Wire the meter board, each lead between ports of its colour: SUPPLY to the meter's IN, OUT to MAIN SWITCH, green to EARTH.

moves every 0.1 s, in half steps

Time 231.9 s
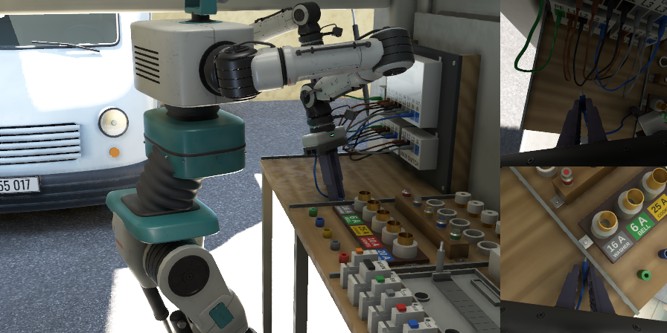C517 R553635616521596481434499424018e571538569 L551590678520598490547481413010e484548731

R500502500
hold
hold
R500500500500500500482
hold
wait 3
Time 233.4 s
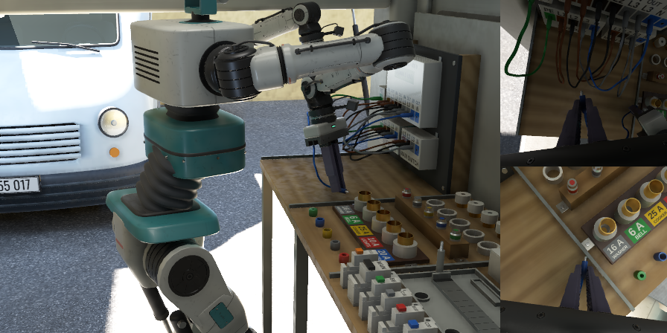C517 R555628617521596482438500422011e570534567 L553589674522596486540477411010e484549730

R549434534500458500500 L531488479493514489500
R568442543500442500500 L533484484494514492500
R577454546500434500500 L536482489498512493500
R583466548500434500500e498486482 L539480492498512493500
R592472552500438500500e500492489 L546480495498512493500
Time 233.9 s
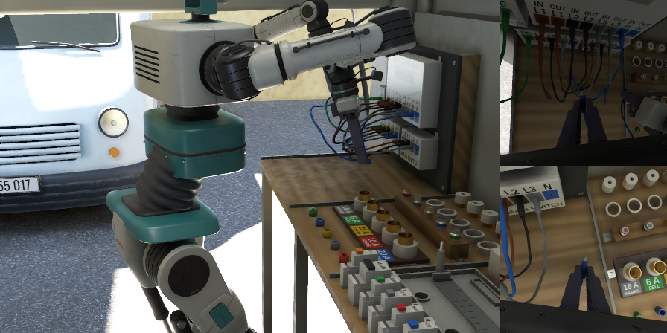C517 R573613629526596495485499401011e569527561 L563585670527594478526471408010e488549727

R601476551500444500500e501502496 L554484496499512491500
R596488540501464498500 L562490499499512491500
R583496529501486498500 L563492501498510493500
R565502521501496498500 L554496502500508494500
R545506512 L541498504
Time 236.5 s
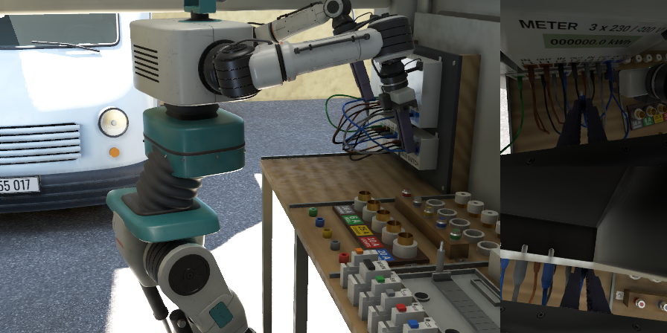C517 R603611640527596503513499401011e570531566 L581582671532591475513469406010e497547719

R496498499
hold
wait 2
R498498499500500500510
R500498500500500500507
hold
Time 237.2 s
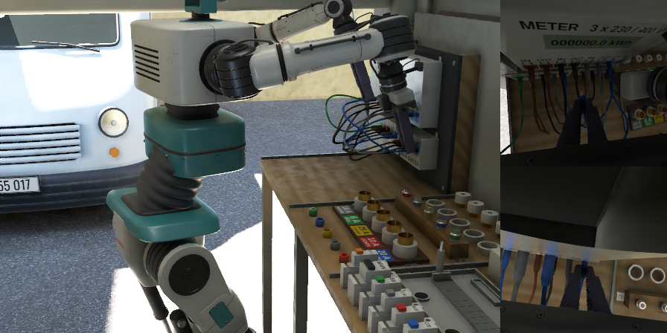C517 R603611640529596504514500401011e570531565 L581582671532591475513469406010e497547719

hold
hold
hold
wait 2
R494478500 L503502497
R486460497 L505502491501498498500
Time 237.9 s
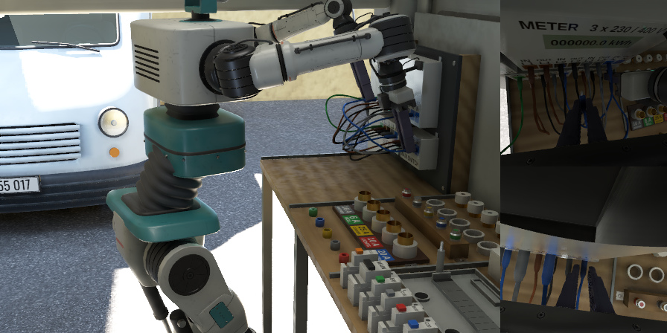C517 R603610640529596504513500401018e570530565 L582582671532591475513469406010e497547718

R474466484500504500500 L509504475504498495500
R461486467499512502500 L514506454506498494500
R447504441499528502500e495484460 L524506432506496494500
R434518417499544502500e494486451 L533504418504496495500e538486446
R424528414501556503500e495496454 L536502417500498500500e540484436
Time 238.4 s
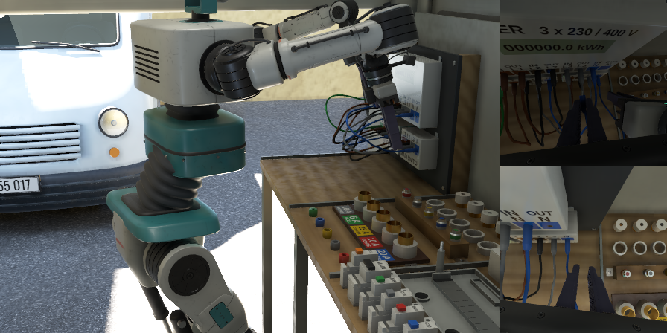C517 R590606628528596498493500400018e568525556 L587584656536591479514473405010e503546710

R422536420499560502500e498502463 L534502423497502503500
R428538434499558502500 L530506445494504504500
R437534450499552502500 L527510467492504506500
R449528465499542502500 L524514485
R461522478499534502500 L523518495
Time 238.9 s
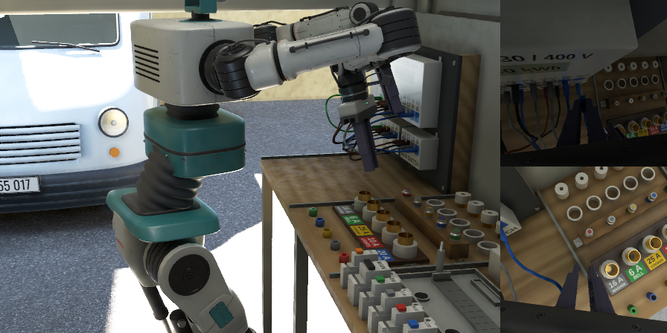C517 R572615611524596486446501416018e569527550 L595586643531591474513469406010e511544695

R467518486499528502500 L521518501
R471516492499522502500 L518514504500500500500
R482510496500512500500 L509508503
hold
hold
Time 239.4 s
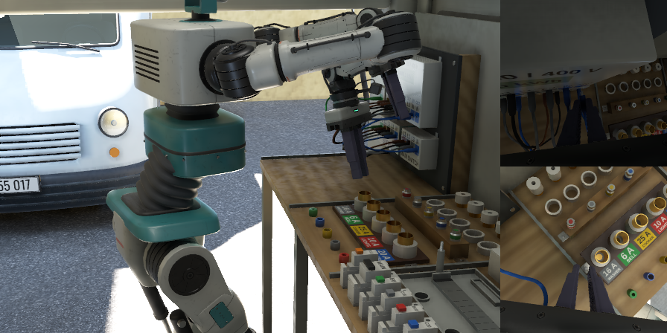C517 R566618609521596482433501426018e569529552 L599589643531591474513469406010e512545692

hold
L506500500
L512500502
L515498501
L516498502
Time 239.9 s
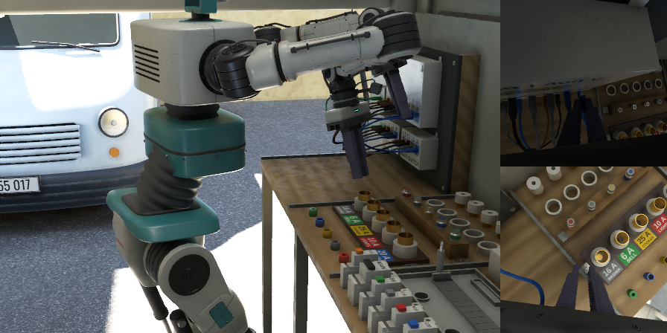C517 R566618609521596482433501426018e569529552 L601589644531591474513469406010e513545690

L516500502
L520500503
L527500503
L528500504
L535500504
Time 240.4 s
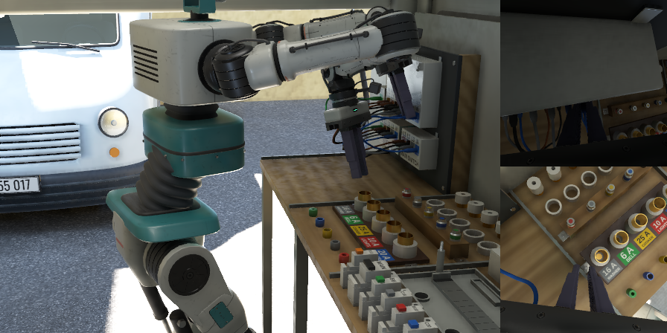C517 R566618609521596482433501426018e569529552 L603589644529592474513469406011e514543683

L531498502
L522498504
L510498501
L502498501
L498498499
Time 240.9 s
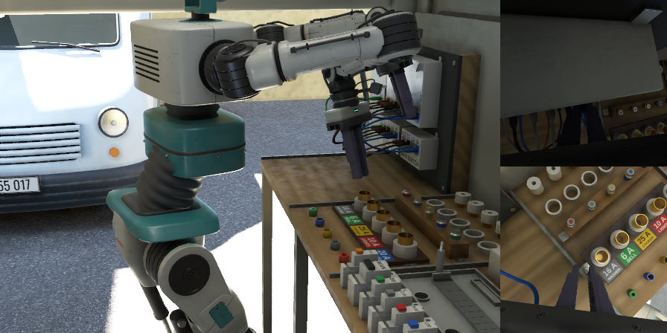C517 R566618609521596482433501426018e569529552 L604589644530592474513470406011e514543685

L496498499
hold
hold
L498498499500500500510
L500498500500500500508
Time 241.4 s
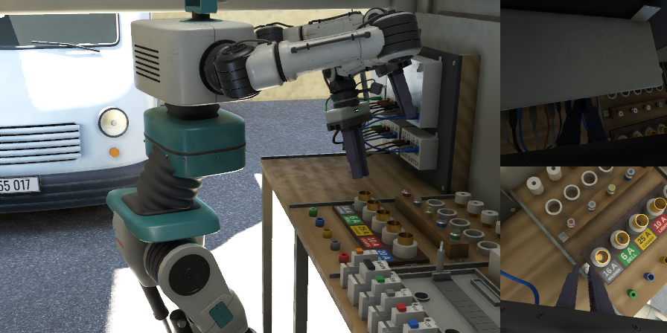C517 R566618609521596482433501426018e569529552 L604589644532591475513469406010e513544687

L502498501
hold
hold
hold
hold
R494498498 L494478504
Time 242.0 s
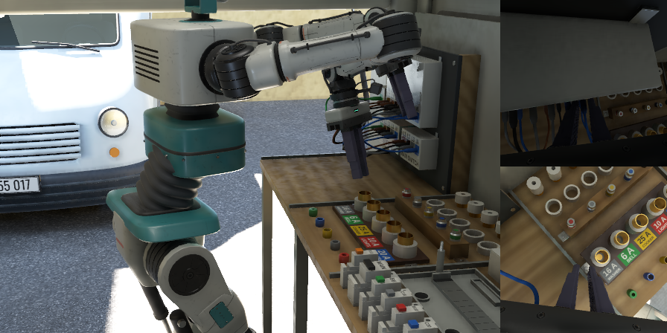C517 R566618609521596482433501426018e569529552 L604589644532591475513469406018e514544686

R485496495 L484456509497502501500
R475490491497502501500 L460458516494504504500
R467488491 L434476519493506508500e478502569
R459488490497500503500e497484503 L405490515490508511500e469516589
R456488487497500503500 L382498509490508511500
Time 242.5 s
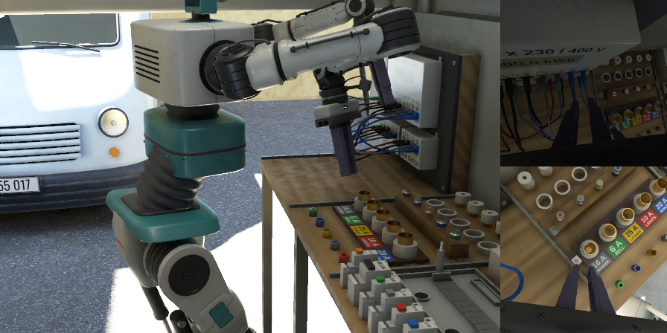C517 R557615606519596480433498426018e569527553 L586581648525591467511464407018e508544701

R462488489497502503500 L375504505494506506500
R465488490495502502500 L379510502495502502500
R468490489497500501500 L383514501495496496500
R470492489 L387516502496494492500
R473494486503500499500 L404514500498494493500
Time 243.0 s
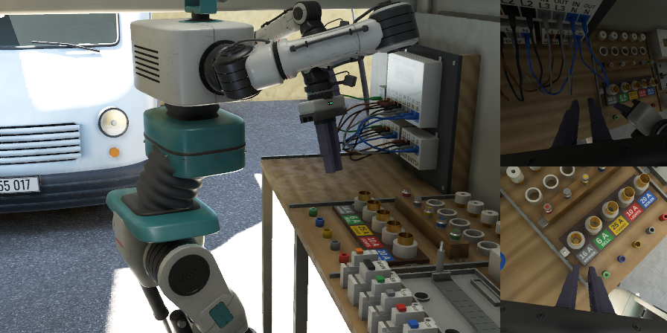C517 R548613603518596479432497426018e568525554 L554584649530589465511460409018e492554724

R477496486505498498500 L427512497499494496500e457506538
R482496490505498498500 L442508496e470502524
R487496493 L452506498500498500500e477506517
L473504499
R498502499500500500500 L492502499
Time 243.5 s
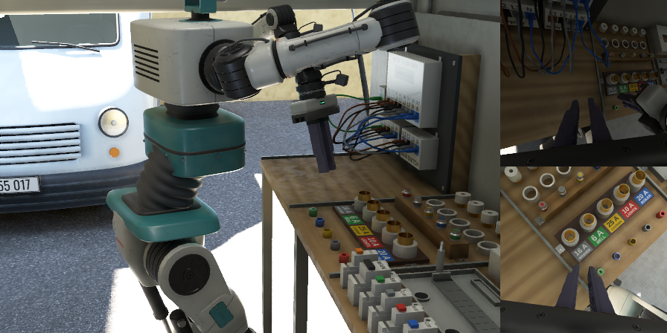C517 R545612601520596482433500426018e568524552 L542585648533588466513460409018e483555730

hold
hold
hold
hold
hold
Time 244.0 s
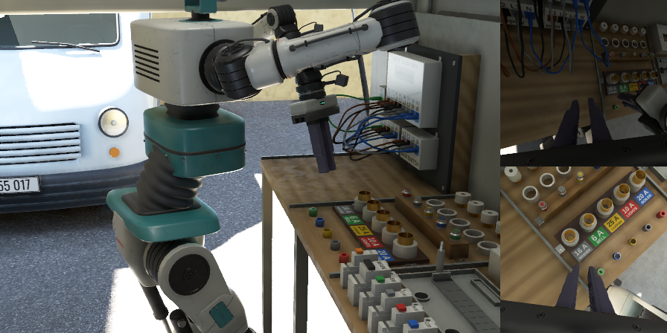C517 R545612601520596482433500426018e568524552 L542585648533588466513460409018e484555730

hold
hold
hold
hold
hold
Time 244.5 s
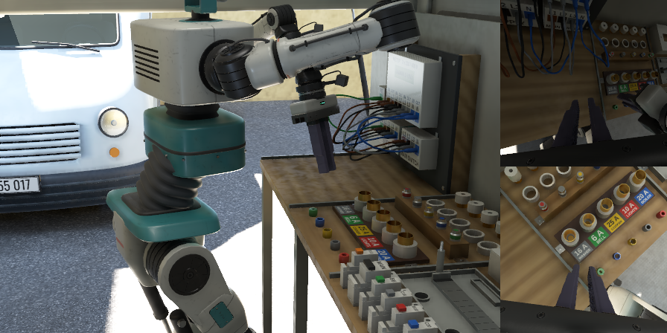C517 R545612601520596482433500426018e568524552 L542585648533588466513460409018e484555730

done
